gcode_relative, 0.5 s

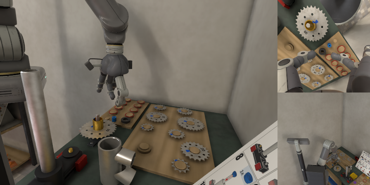R 417 -166 110, -1 0 -100, -4 100 0, 45, tips 0 -36 162, 30 124 158, 0 32 160, -30 124 158. Camera 259 -678 320, 42 85 -31, 90 -44 4

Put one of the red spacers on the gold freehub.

G91 G1 X48.6 Y33.7 Z-21.0 A0.0 B0.3 C17.3 S42.7
M100 (thumb) 0.0 5.6 -6.7
M100 (index) 0.0 -0.1 1.1
M100 (middle) 0.0 0.3 -0.3
M100 (ring) 0.0 -0.1 1.1
